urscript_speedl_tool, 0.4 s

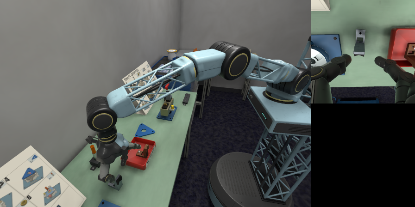R -173 536 369, 0 100 1, 39 -1 92, 51, tips 0 -38 176, 30 123 158, 0 36 178, -30 124 157. Camera 1511, -2 53 85, 100 4 0

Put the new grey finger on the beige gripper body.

speedl(in_tool([0.003, -0.027, 0.004, 0.00, -0.01, 0.02]), a=5)
rq_move(169)
set_thumb([0.000, 0.000, 0.000])
set_index([0.000, 0.000, 0.000])
set_middle([0.000, 0.000, 0.000])
set_ring([0.000, 0.000, 0.000])
